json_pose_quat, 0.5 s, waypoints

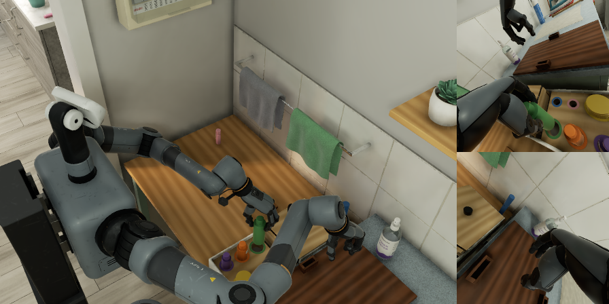R 581 -408 248, -17 -19 -97, 98 -4 -17, 47, tips 17 15 124, 26 78 125, 6 79 124, -13 40 66. L 487 -163 172, -4 -6 -100, -69 73 -1, 31, tips 17 -22 123, 25 -68 124, 6 -70 125, -14 -42 57. Base. Camera -88 -843 1354, 40 59 -70, 83 -56 0
{"right": {"position": [0.581, -0.408, 0.248], "rotation": [0.006, 0.710, 0.692, -0.129], "gripper": 0.047, "thumb": [0.017, 0.015, 0.124], "index": [0.026, 0.078, 0.125], "middle": [0.006, 0.079, 0.124], "ring": [-0.013, 0.040, 0.066]}, "left": {"position": [0.487, -0.163, 0.172], "rotation": [0.031, 0.369, -0.929, 0.019], "gripper": 0.031, "thumb": [0.017, -0.022, 0.123], "index": [0.025, -0.068, 0.124], "middle": [0.006, -0.070, 0.125], "ring": [-0.014, -0.042, 0.057]}, "base": [0.000, 0.000, 0.000]}

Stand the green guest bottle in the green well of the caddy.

{"right": {"position": [0.581, -0.408, 0.249]}, "left": {"position": [0.490, -0.158, 0.151], "rotation": [0.031, 0.367, -0.930, 0.021], "gripper": 0.016, "thumb": [0.018, -0.037, 0.120], "index": [0.025, -0.062, 0.123], "middle": [0.006, -0.062, 0.122], "ring": [-0.013, -0.042, 0.057]}}
